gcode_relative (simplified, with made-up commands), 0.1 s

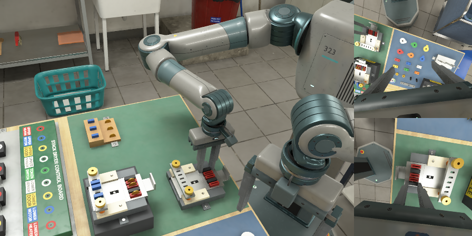R 469 -203 38, 1 0 -100, 89 -45 1, 31. L 682 93 294, 0 0 -100, 0 100 0, 128. Base. Camera 1069 153 845, -58 -48 -66, -67 74 5

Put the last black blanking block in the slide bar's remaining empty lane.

T1 G91 G1 X0.0 Y0.0 Z0.0 A0.0 B0.0 C0.0 S45.8
